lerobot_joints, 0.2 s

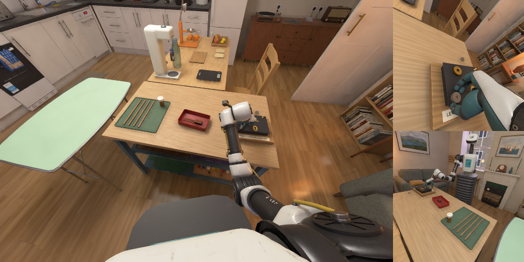R joints 25 5 89 -24 -87 49, 530 -346 837, -1 0 -100, 58 -81 0, 32, tips 15 23 124, 24 70 125, 7 71 125, -10 40 64, -22 40 57. Torso joints 331. Base. Head -9 50. Camera 90 -14 1424, 60 -10 -80, -15 -99 1
{"j1.pos": 24.8, "j2.pos": 5.1, "j3.pos": 88.5, "j4.pos": -24.4, "j5.pos": -87.5, "j6.pos": 49.2, "grip.pos": 33, "thumb_x.pos": 14.9, "thumb_y.pos": 23.2, "thumb_z.pos": 124.1, "index_x.pos": 23.7, "index_y.pos": 69.9, "index_z.pos": 125.2, "middle_x.pos": 6.6, "middle_y.pos": 70.9, "middle_z.pos": 125.1, "ring_x.pos": -9.9, "ring_y.pos": 40.0, "ring_z.pos": 63.8, "little_x.pos": -21.6, "little_y.pos": 40.1, "little_z.pos": 56.9, "t1.pos": 331.3, "forward.pos": 0.0, "left.pos": 0.0, "turn_left.pos": 0.0, "pan.pos": -8.6, "tilt.pos": 50.0}

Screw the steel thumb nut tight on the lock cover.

{"j1.pos": 19.4, "j2.pos": 13.8, "j3.pos": 97.7, "j4.pos": -0.1, "j5.pos": -80.0, "j6.pos": 22.1, "grip.pos": 33, "thumb_x.pos": 14.8, "thumb_y.pos": 23.4, "thumb_z.pos": 124.1, "index_x.pos": 23.7, "index_y.pos": 70.8, "index_z.pos": 125.2, "middle_x.pos": 6.6, "middle_y.pos": 70.9, "middle_z.pos": 125.1, "ring_x.pos": -9.8, "ring_y.pos": 40.0, "ring_z.pos": 65.8, "little_x.pos": -21.5, "little_y.pos": 40.0, "little_z.pos": 58.2, "t1.pos": 331.3, "forward.pos": -0.1, "left.pos": 0.0, "turn_left.pos": 0.0, "pan.pos": -8.7, "tilt.pos": 50.0}
